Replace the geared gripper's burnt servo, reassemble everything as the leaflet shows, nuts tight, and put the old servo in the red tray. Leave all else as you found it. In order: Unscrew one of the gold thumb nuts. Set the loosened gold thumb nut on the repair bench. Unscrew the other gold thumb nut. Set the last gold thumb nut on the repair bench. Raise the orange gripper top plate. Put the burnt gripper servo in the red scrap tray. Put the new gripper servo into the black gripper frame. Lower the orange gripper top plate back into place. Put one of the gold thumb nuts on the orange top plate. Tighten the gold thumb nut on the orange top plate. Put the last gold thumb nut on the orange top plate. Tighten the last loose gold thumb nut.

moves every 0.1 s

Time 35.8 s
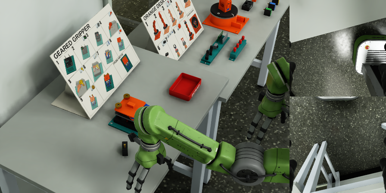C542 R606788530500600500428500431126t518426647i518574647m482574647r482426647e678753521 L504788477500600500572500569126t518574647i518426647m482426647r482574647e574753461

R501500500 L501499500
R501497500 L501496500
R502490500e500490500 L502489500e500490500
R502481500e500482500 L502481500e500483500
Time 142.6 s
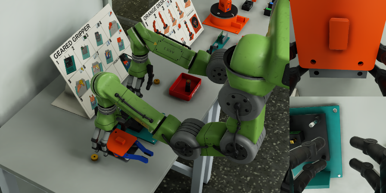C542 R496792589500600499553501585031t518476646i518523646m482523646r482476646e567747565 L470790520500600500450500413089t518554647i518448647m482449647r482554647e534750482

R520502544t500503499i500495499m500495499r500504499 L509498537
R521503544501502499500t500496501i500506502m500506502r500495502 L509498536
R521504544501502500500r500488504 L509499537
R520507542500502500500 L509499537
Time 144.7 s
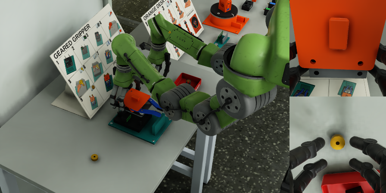C542 R513808626500600500555500583034t518475646i518525647m482525647r482475646e575751579 L481794575500600500450500413089t518554647i518448647m482449647r482554647e528742514

R500499498 L500499497
L500499497
R500499498
hold
hold
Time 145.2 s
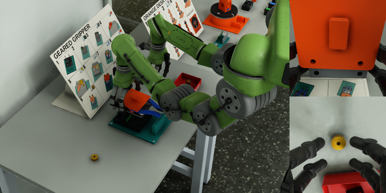C542 R513808625500600500555500583034t518475646i518525647m482525647r482475646e575751579 L481794574500600500450500413089t518554647i518448647m482449647r482554647e528742513

L501502499
L501504498
L501505498
L501505499
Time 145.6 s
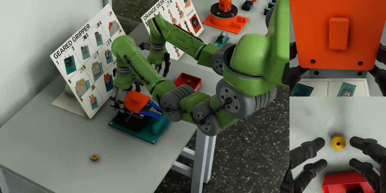C542 R513808625500600500555500583034t518475646i518525647m482525647r482475646e575751579 L481796574500600500450500413089t518554647i518448647m482449647r482554647e528743513

hold
L500500498
hold
hold
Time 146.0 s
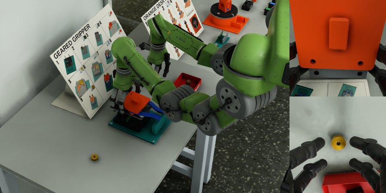C542 R513808625500600500555500583034t518475646i518525647m482525647r482475646e575751579 L481797574500600500450500413089t518554647i518448647m482449647r482554647e528743513

L501502499
L501505499
L501506498
L501505498
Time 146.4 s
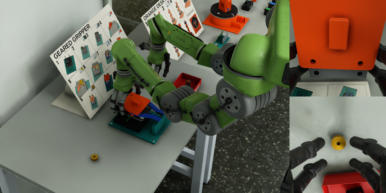C542 R513808625500600500555500583034t518475646i518525647m482525647r482475646e575751579 L481799575500600500450500413089t518554647i518448647m482449647r482554647e528744513

L501506498
L501506499
L501506499
L500506498
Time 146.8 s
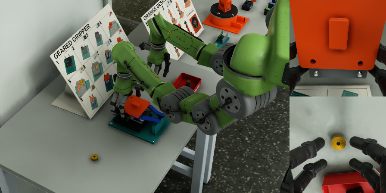C542 R513808625500600500555500583034t518475646i518525647m482525647r482475646e575751579 L481803575500600500450500413089t518554647i518448647m482449647r482554647e528744513

L500506498
L501505499
L501502499
hold
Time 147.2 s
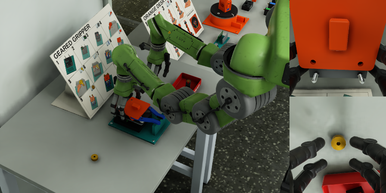C542 R513808625500600500555500583034t518475646i518525647m482525647r482475646e575751579 L481805575500600500450500413089t518554647i518448647m482449647r482554647e528745513

hold
L500500498t500487500i500519499m500520500r500481500
Lt500496500i500506500m500507500r500494500
Lt500501500i500499500m500499500r500501500
Lt500501500i500499500m500499500r500501500
Lt500502500i500498500m500498500r500502500
Lt500502500i500498500m500498500r500502500
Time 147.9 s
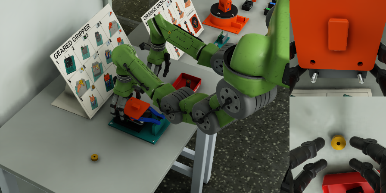C542 R513808625500600500555500583034t518475646i518525647m482525647r482475646e575751579 L481805574500600500450500413094t518556647i518446646m482446647r482557647e528745513

Lt500506500i500494500m500494500r500506500
Lt500508500i500490500m500490500r500509500
Lr500506500
Li500495500
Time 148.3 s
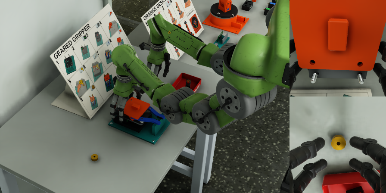C542 R513808625500600500555500583034t518475646i518525647m482525647r482475646e575751579 L481805574500600500450500413111t518564647i518437647m482437647r482564647e528745513

L501499499
hold
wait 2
L501489498
L501480498
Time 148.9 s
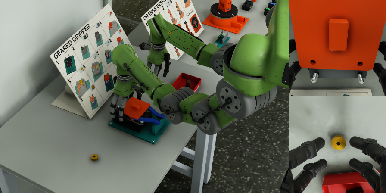C542 R513808625500600500555500583034t518475646i518525647m482525647r482475646e575751579 L481804574500600500450500413112t518565647i518436647m482436647r482564647e528745513

L501479499
L501484498t500496500i500503500m500502500r500498500
L504488496t500490500i500509500m500508500r500492500
L507491495t500487500i500512500m500511500r500489500
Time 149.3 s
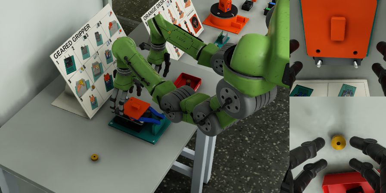C542 R513808625500600500555500583034t518475646i518525647m482525647r482475646e575751579 L482797574500600500450500413106t518561647i518439647m482438647r482562647e528744513

L509492494i500512500m500511500r500489500
L510493494t500494500i500512500m500511500r500489500
L509493494t500497500i500512500m500511500r500489500
L509493494t500496500i500512500m500511500r500489500
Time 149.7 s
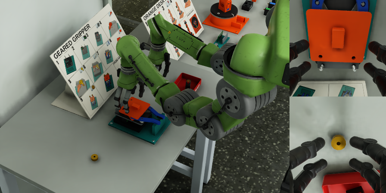C542 R513808625500600500555500583034t518475646i518525647m482525647r482475646e575751579 L485794572500600500450500413080t518550647i518454646m482452647r482548647e531745511

L509493493t500494500i500512500m500511500r500489500
L508492493t500492500i500512500m500512500r500488500
L509493494t500491500i500512500m500512500r500488500
L508493494t500492500i500512500m500512500r500488500
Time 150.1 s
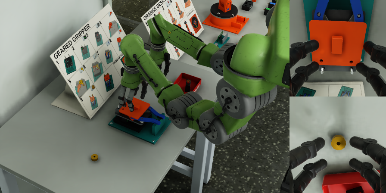C542 R513808625500600500555500583034t518475646i518525647m482525647r482475646e575751579 L489791570500600500450500413059t518542647i518467647m482465647r482535647e533746509

L505496496t500489500i500510500m500512500r500488500
L502498498t500488500i500505500m500506500r500494500
Lt500488500i500504500m500505500r500494500
Lt500499499i500503499m500504499r500496499
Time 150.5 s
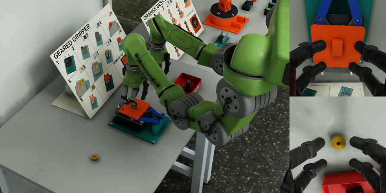C542 R513808625500600500555500583034t518475646i518525647m482525647r482475646e575751579 L490790569500600500450500413036t518529647i518476647m482475647r482525647e534746508

Lt500495498i500511497m500512497r500488497
Lt500495500i500501500m500501500r500499500
Lt500493499i500505499m500506498r500494498
Lt500501501i500495502m500495501r500505501
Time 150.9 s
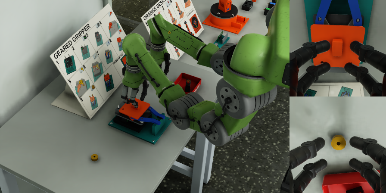C542 R513808625500600500555500583034t518475646i518525647m482525647r482475646e575751579 L490790569500600500450500413026t518523646i518481645m482481646r482519646e534746508

Lt500501500i500498500m500498500r500502500
Lt500500501i500496501m500496501r500505501
hold
Lm500498501r500502501
hold
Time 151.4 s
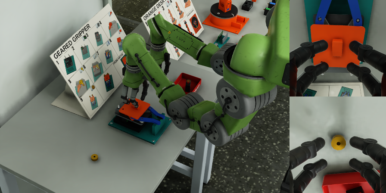C542 R513808625500600500555500583034t518475646i518525647m482525647r482475646e575751579 L490790569500600500450500413028t518523647i518478646m482478646r482523646e534746508

hold
L497507501500501500500t500499500m500501500r500499500
L494515504500502500500m500501500
L496516503
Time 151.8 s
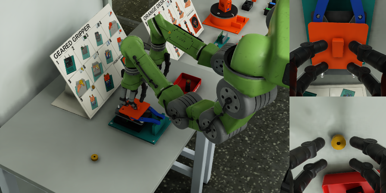C542 R513808625500600500555500583034t518475646i518525647m482525647r482475646e575751579 L489794570500600499449500414028t518522647i518478646m482478647r482522647e533747509

L499512500
L500507498
L501501498
hold
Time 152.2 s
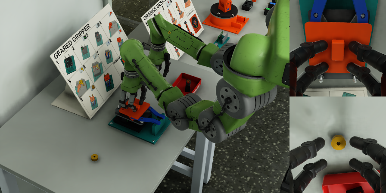C542 R513808625500600500555500583034t518475646i518525647m482525647r482475646e575751579 L489797570500600500449500414027t518522647i518478646m482478647r482522647e533748509

Lt500497500i500502500m500503500r500497500
Lt500495500i500504500m500505500r500495500
Lt500495500m500505500r500495500
Lt500495500i500504500m500505500r500495500
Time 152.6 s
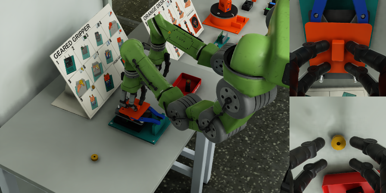C542 R513808625500600500555500583034t518475646i518525647m482525647r482475646e575751579 L489797570500600500449500414019t518517647i518481646m482483647r482518647e533748509

Lt500495500i500504500m500505500r500495500
Li500504500m500504500r500495500
Lt500499500i500501500
Lt500492496i500512495m500511495r500489495
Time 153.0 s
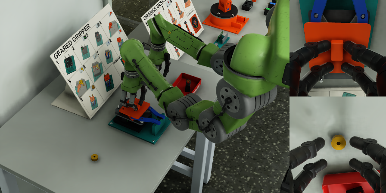C542 R513808625500600500555500583034t518475646i518525647m482525647r482475646e575751579 L489797570500600500449500414015t518515647i518483647m482487647r482513647e533748509

Lt500484492i500523489m500522489r500479489
Lt500479490i500530485m500527485r500474485
Lt500480490i500530485
Lt500479489i500531484m500522487r500478487
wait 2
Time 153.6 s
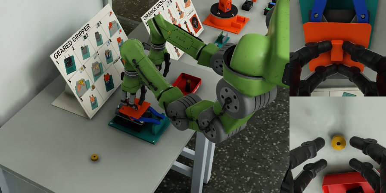C542 R513808625500600500555500583034t518475646i518525647m482525647r482475646e575751579 L489797570500600500449500414011t518512646i518485646m482495643r482505643e533748509

L500494499
L500489499
L499487499
L498488500
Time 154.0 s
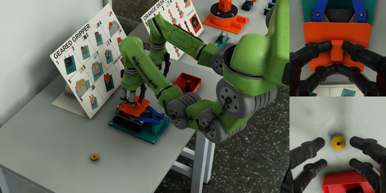C542 R513808625500600500555500583034t518475646i518525647m482525647r482475646e575751579 L488793571500600500449500414011t518512646i518485646m482495643r482505643e533747509

L495492501500499500500
L493496502
L492499503500499500500
L493499503500499500500
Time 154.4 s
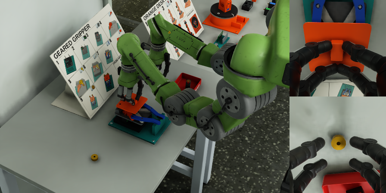C542 R513808625500600500555500583034t518475646i518525647m482525647r482475646e575751579 L485792572500600500450500414011t518512646i518485646m482495643r482505643e531744511

L496499502500499500500
hold
hold
hold
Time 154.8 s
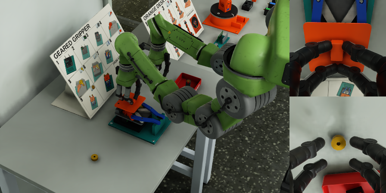C542 R513808625500600500555500583034t518475646i518525647m482525647r482475646e575751579 L484792573500600500451500413011t518512646i518485646m482495643r482505643e530743512

L500500497501500501500
L500502497501501502500
L500505498
L501506499
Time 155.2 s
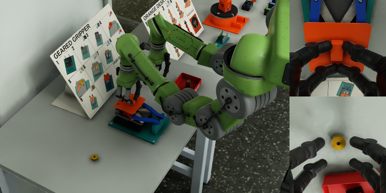C542 R513808625500600500555500583034t518475646i518525647m482525647r482475646e575751579 L484793572499600500450500414011t518512646i518485646m482495643r482505643e530745511

L501504499
hold
hold
hold
L500501498
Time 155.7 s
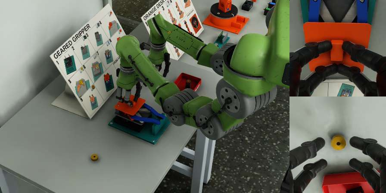C542 R513808625500600500555500583034t518475646i518525647m482525647r482475646e575751579 L484794572499600500450500414011t518512646i518485646m482495643r482505643e530745511

L500504498
L501506498
L501505499
L501503499
